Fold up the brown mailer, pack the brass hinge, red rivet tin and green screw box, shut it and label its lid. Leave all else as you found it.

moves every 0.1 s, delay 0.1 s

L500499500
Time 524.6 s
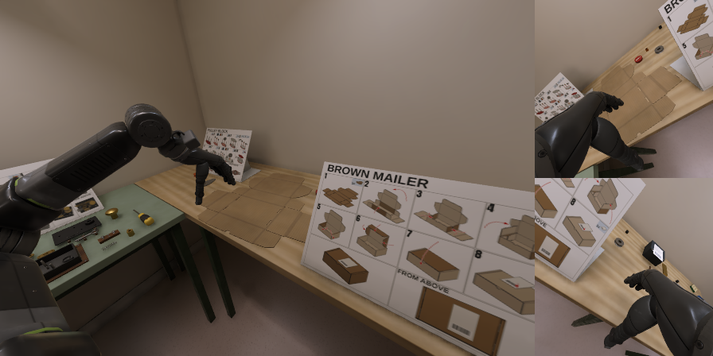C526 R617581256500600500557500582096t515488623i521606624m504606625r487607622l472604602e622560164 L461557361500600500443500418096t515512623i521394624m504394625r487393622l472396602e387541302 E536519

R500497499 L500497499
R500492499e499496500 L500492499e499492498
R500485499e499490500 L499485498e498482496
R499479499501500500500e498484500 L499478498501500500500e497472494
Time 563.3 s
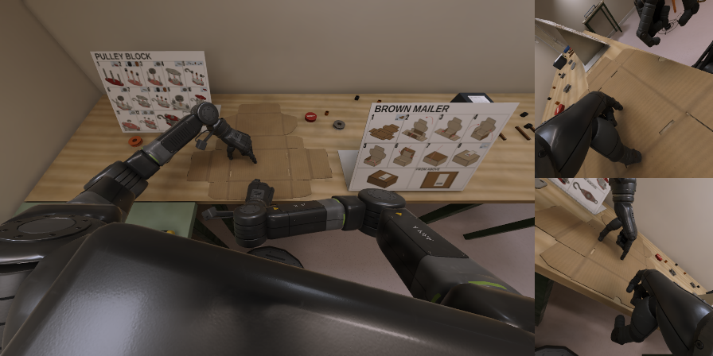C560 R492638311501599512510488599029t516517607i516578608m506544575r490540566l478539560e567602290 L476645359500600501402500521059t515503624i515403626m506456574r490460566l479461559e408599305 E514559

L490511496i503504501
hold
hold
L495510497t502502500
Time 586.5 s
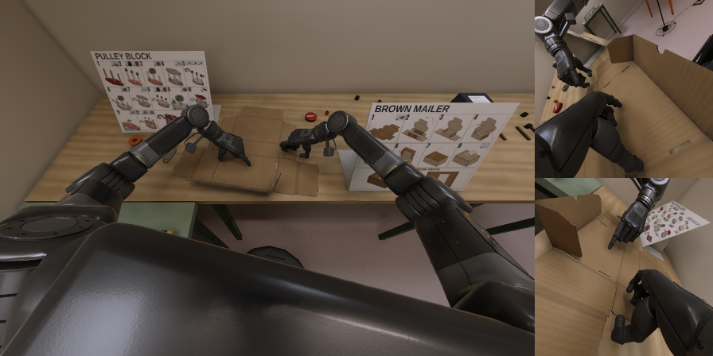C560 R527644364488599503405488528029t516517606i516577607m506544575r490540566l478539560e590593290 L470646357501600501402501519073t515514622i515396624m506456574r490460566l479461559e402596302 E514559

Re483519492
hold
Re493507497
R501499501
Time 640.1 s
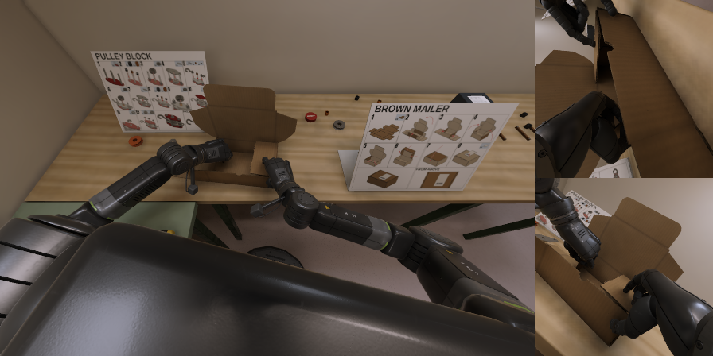C560 R500631335475586544477450583037t516512624i514584625m506543571r491541563l479540556e595609271 L457639361485574566402498480000t517463607i519450608m506455563r490457556l479458551e388601271 E514559

Rr499500501
Rl500500501
hold
Rr500500501
R501499502492499495500i500499500
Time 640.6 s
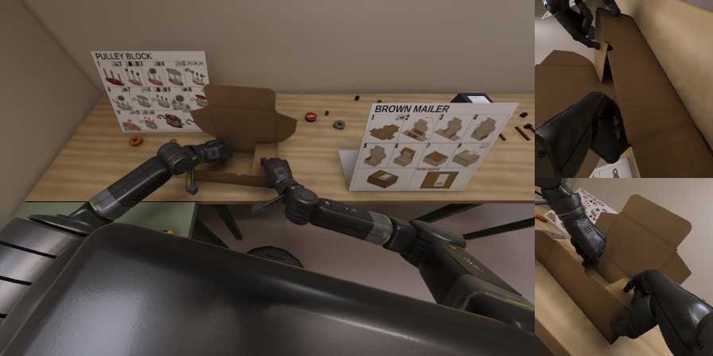C560 R500632335475587542474452584038t515511624i515585625m506543572r490541564l478540558e595608271 L457639361485574566402498480000t517463607i519450608m506455563r490457556l479458551e388601271 E514559

R502494503480498486500t500501500i499500500r500500499e488481532
R504489503472494479500t500499500i500501500r500500499e481476540
R507490503472479478500t500498500i500502500e486480530
R510491504476465482500t500497500i500502500e496477524
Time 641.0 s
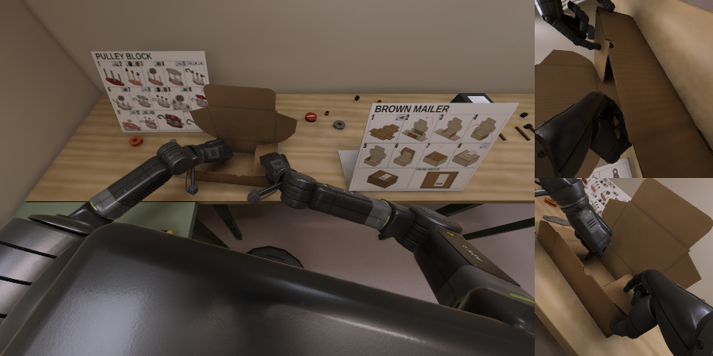C560 R501630334489597522465475590039t516511624i515587625m506543572r490541564l478540558e591603281 L457639361485574566402498480000t517463607i519450608m506455563r490457556l479458551e388601271 E514559

R511493508483454488500t499497500i500502500e505471521
R510495512490450493500t499497500i500501500e506468521
R508501514498453503500i501501501e507481509
R505506514504459513500e508499497
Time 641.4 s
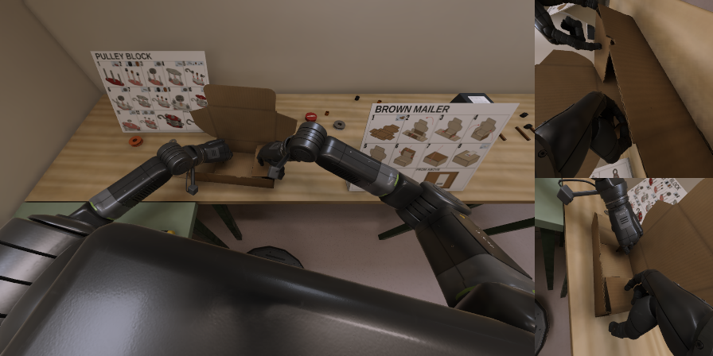C560 R505628337505600497415506552045t515507624i514591625m506543572r490541564l478540558e592590290 L457639361485574566402498480000t517463606i519450608m506455563r490457556l479458551e388601270 E514559

R505510513507467521500e506514487
R503513510508477529500
R500515508507487535500
R498517504505496536500i500500499
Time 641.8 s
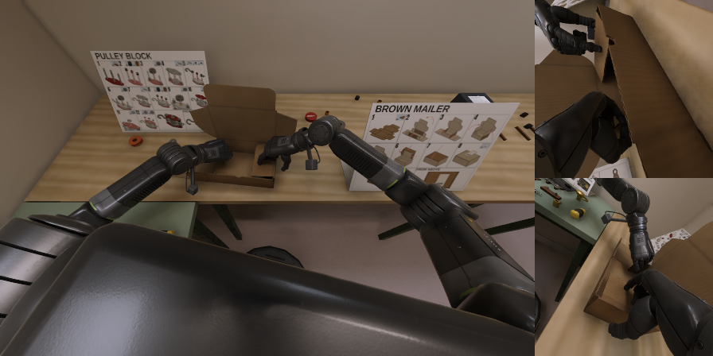C560 R505630342479598503403479515046t515506624i515591626m506543572r490541564l478540558e594595286 L457639361485574566402498480000t517463606i519450608m506455563r490457556l479458551e388601270 E514559

R498516502504500532500i500499499
R498511500503501520500
hold
hold
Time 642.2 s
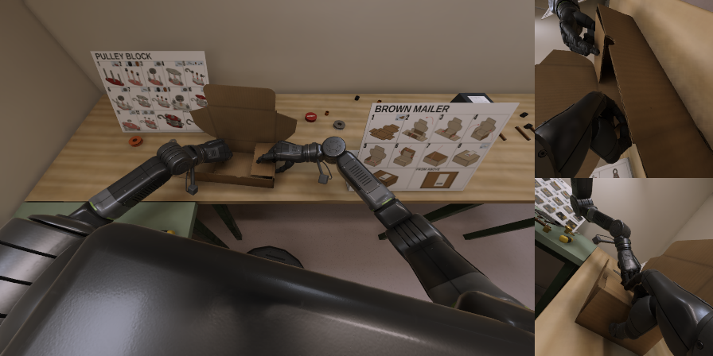C560 R503633344440580508421440509048t515505624i515591625m506544570r490541564l478540558e589610275 L457639361485574566402498480000t517463607i519450608m506455563r490457556l479458551e388601271 E514559

R500507500498500499500i500497500m500499504r500500502l500499502
R497504499497499490500t500508500i500490501
R494502499496499481500m500499502r500500501l501500500
R493501499496499476500t500508500i500491500r500500499
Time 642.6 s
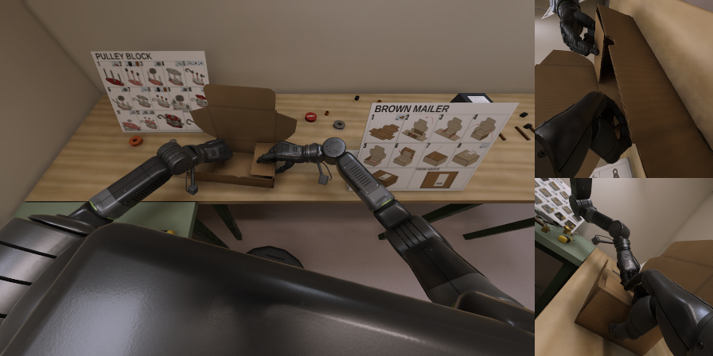C560 R503633344444582507418443510046t515506624i515589625m506544571r490540565l478539559e589608276 L457639361485574566402498480000t517463607i519450608m506455563r490457556l479458551e388601271 E514559

R494502499496500476500t501509500i501494500m500500499r500500498l501501498
R495501499497500476500t501510500i501495500
R497501499497500476500t501511499i501496500l500500499
R497500499497500476500i500495500
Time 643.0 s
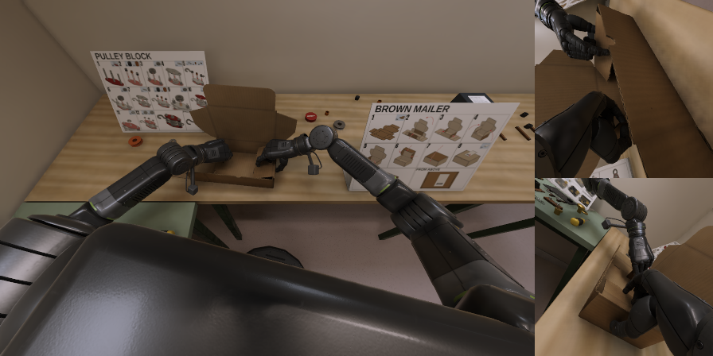C560 R502635343477597502403477511036t515511625i515580625m506544571r490541564l479540558e589596288 L457639361485574566402498480000t517463607i519450608m506455563r490457556l479458551e388601270 E514559

R498500499497500476500t500509499i500495500e484472527
R499501499497500476500t500509500i500494500
R500502499497500476500t501510499i501493499r500500499
R500504500497500476500t501510499i501492499m500500499l500500499
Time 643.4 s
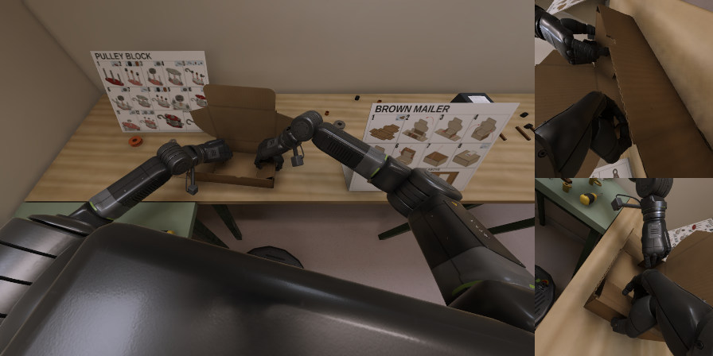C560 R503635343506600499401506512029t515516624i515577625m506544571r490540563l479540557e584588295 L457639361485574566402498480000t517463606i519450608m506455563r490457556l479458551e388601270 E514559

R501503500497499476500t501511499i501490499
R501503499497499476500t500511498i501490499
R500502499498500478500t500513498i501490499m500500499r500501499
R499501499499500485500t500513497i501489498l501500499
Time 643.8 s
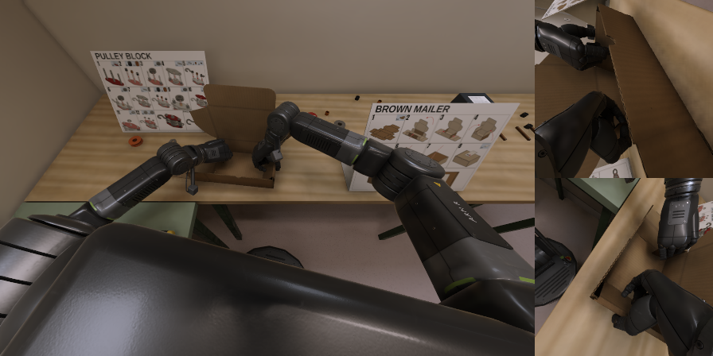C560 R504637343538592495408538510021t516522624i515571625m506544570r490540563l478540557e573580302 L457639361485574566402498480000t517463606i519450608m506455563r490457556l479458551e388601270 E514559

R498499500t500513498i501490498m500500499
Rt500514497i501491498m500500499r500500499
Rt500515497i501492498m500500499l500501499
Ri501492498m500500498r500500498l500501498
